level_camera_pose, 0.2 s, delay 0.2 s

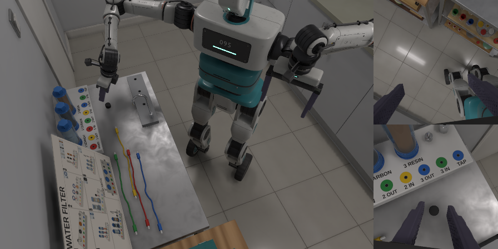R -389 1023 908, -33 94 7, 21 0 98, 46. L 318 733 607, 0 100 0, -86 0 50, 128. Base. Camera 1962, 0 81 58, 100 0 0
R403756477467594507521500598046 L579683402500600500414500550128 B500500500

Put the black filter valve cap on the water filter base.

R403757477466594497491500600046
